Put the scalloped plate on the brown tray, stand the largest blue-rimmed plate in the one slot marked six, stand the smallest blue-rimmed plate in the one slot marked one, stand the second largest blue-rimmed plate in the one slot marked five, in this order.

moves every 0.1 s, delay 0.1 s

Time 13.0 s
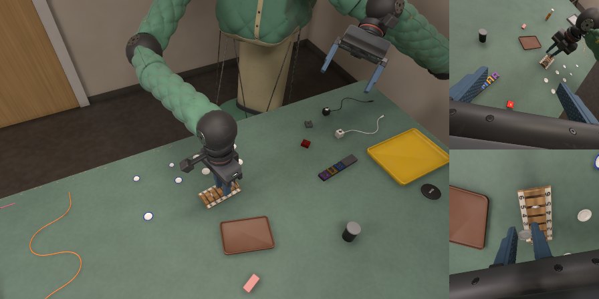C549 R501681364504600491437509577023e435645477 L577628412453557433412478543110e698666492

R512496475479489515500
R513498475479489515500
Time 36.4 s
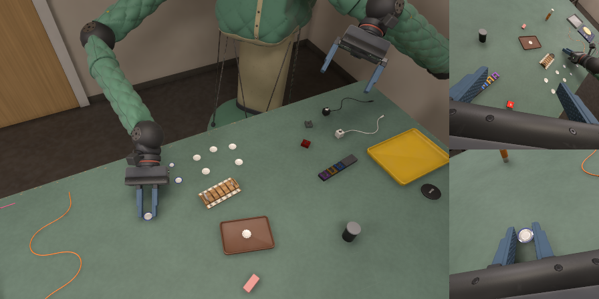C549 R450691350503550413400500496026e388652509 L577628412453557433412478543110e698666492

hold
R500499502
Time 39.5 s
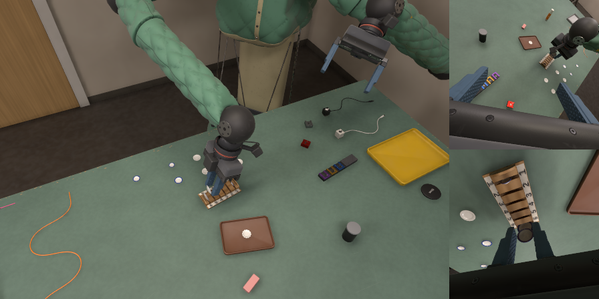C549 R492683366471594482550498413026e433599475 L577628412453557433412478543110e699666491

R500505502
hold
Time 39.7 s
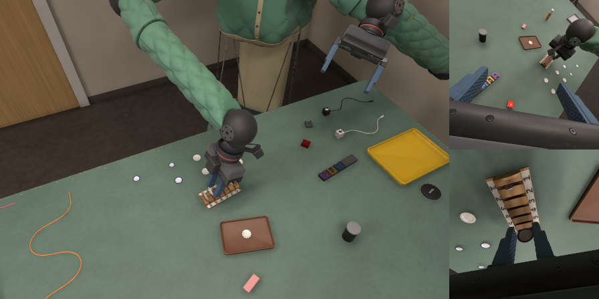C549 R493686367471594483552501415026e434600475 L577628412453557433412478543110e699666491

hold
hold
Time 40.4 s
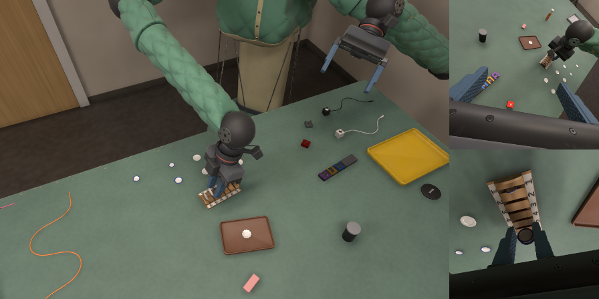C549 R493687367473595485552501415026e434602475 L577628412453557433412478543110e699666491

R500501501
R501501502
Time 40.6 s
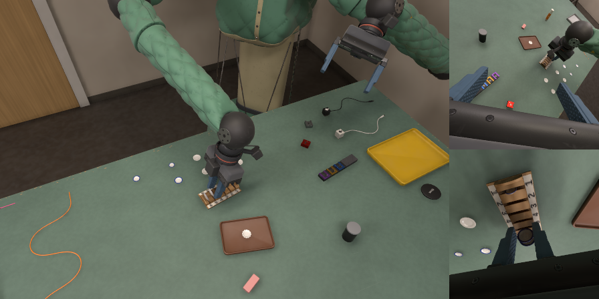C549 R493688367474595485552500415026e434602475 L577628412453557433412478543110e699666491

R500501502
R500501502
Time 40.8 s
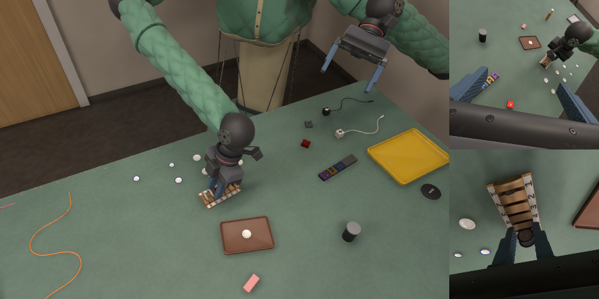C549 R493688367474595485552501415026e434603474 L577628412453557433412478543110e699666491

hold
hold
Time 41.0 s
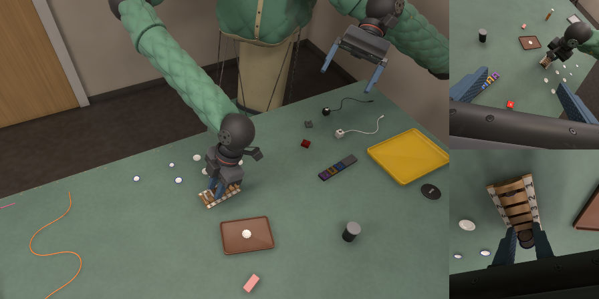C549 R493689367474595485552501415026e434603474 L577628412453557433412478543110e699666491

hold
R499499501500500500510
hold
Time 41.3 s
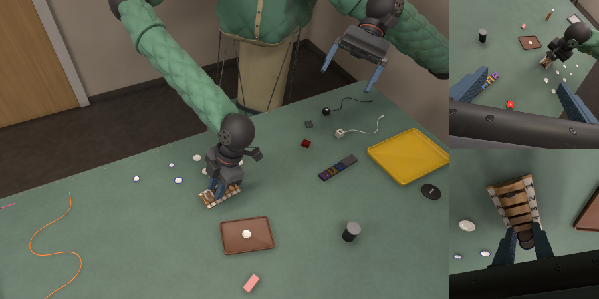C549 R494689367474595485552501415026e434603474 L577628412453557433412478543110e699666491

hold
hold
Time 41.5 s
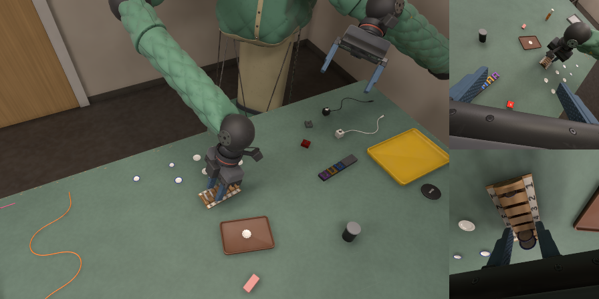C549 R493689367474595485552501415036e434603474 L577628412453557433412478543110e699666491

R500498502
hold
hold
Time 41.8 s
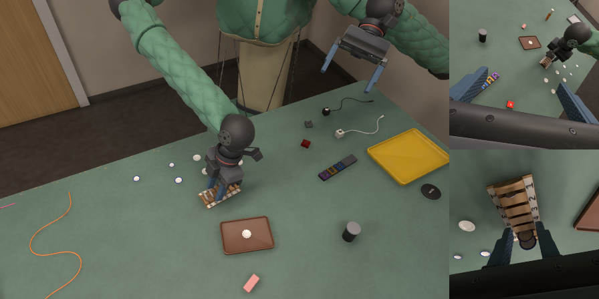C549 R494689367474595485552501415036e434603474 L577628412453557433412478543110e699666491

hold
R499492501
R499485502
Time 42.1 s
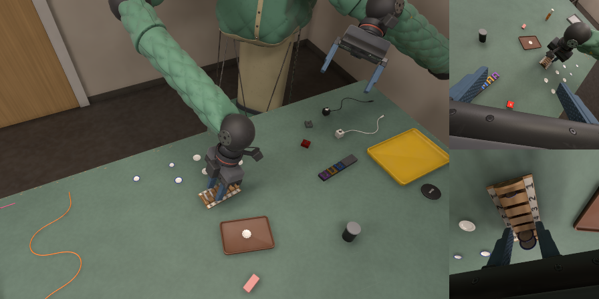C549 R494689367474595485552501415036e434603474 L577628412453557433412478543110e699666491

R499478506498499499500
R499475512495498497500
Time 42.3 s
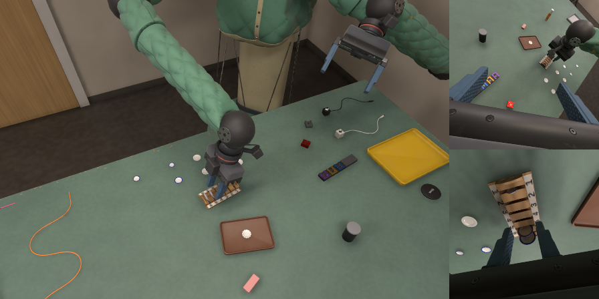C549 R493686368474595485552500415036e434602475 L577628412453557433412478543110e699666491

R498472522491497494500
R497470531487496492500
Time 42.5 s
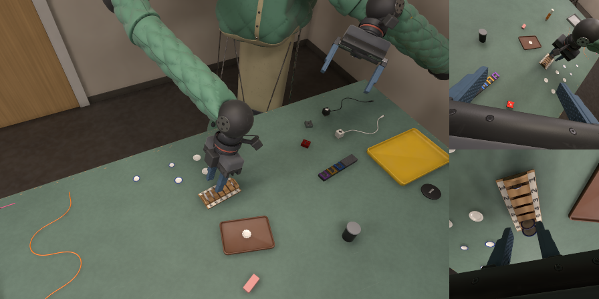C549 R493681370477595480553495416036e429598477 L577628412453557433412478543110e698666491

R496470537485495491500
R497473540484494491500
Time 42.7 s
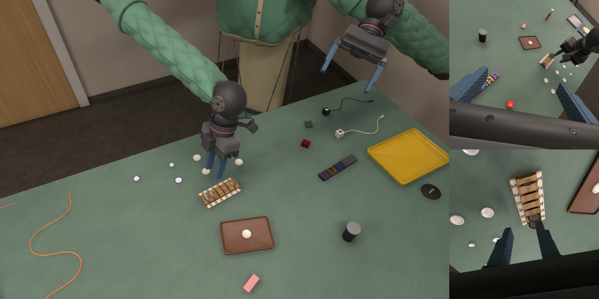C549 R493675377483594469556483419036e419594482 L577628412453557433412478543110e699666491

R497478537485494491500e457492528
R498482534487495491500
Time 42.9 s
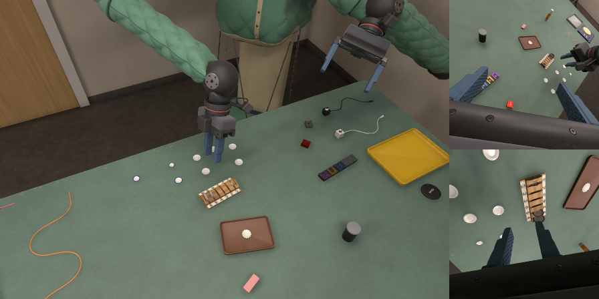C549 R492669385491590458558470424036e408590489 L577628412453557433412478543110e699666492

R498487528489496492500
R498492523491497494500 L500499501
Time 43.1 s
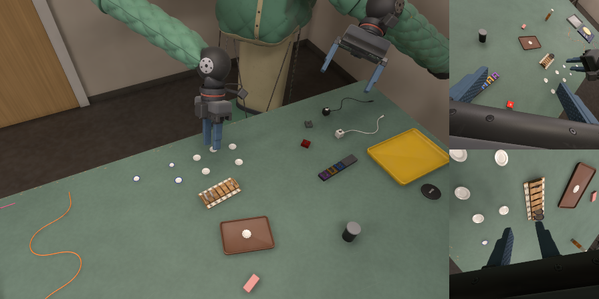C549 R492666392498586449558460429036e399588495 L577628412453557433412478543110e698666492

R499497515494498496500
R499499510496498498500
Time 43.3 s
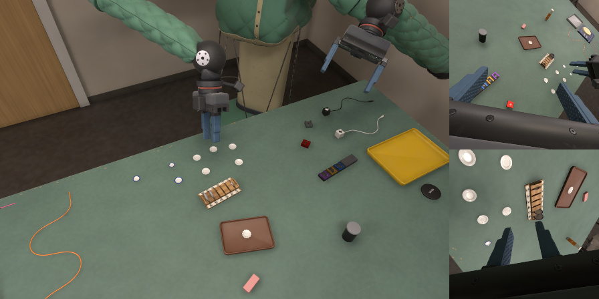C549 R491665396502583444558454433036e393589500 L577628412453557433412478543110e698666492

R500500505
hold
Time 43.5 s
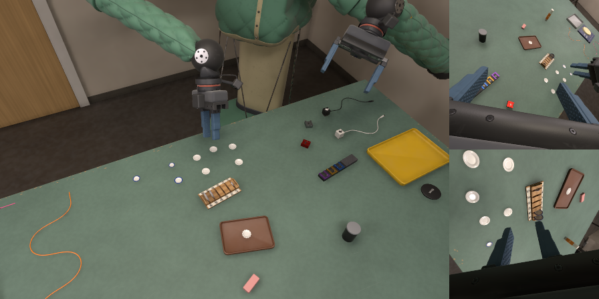C549 R491665397503582442558452435036e391590502 L577628412453557433412478543110e698666492

hold
hold
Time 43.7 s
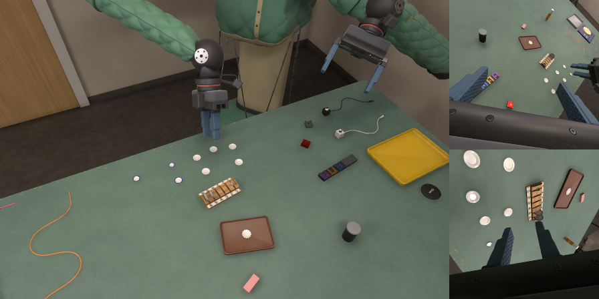C549 R491665397503582442558452435036e390590502 L577628412453557433412478543110e698666492

hold
R499499501 L499498502
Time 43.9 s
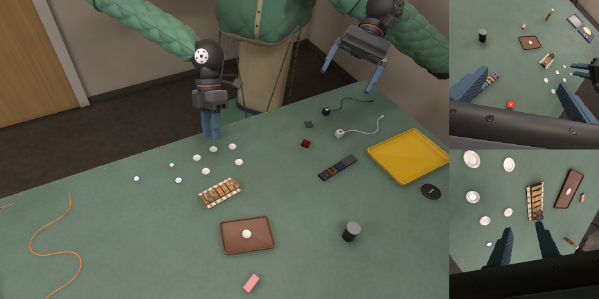C549 R491665397503582443558452435036e390590502 L577628412453557433412478543110e698666492

hold
hold
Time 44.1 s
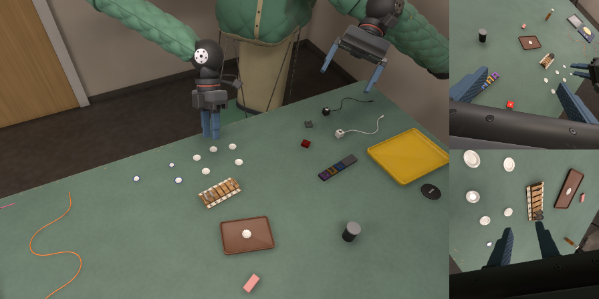C549 R491666397503582443558452435036e390590502 L577628412453557433412478543110e698666492

R500498502
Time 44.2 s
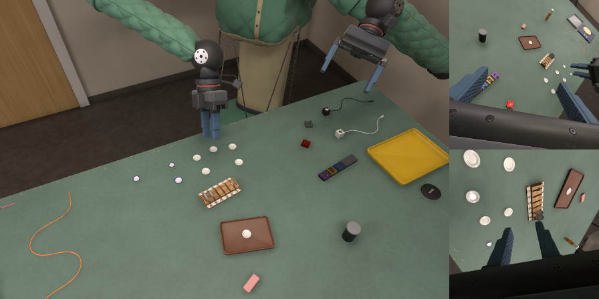C549 R491666397503582443558452435036e390590502 L577628412453557433412478543110e698666492

done
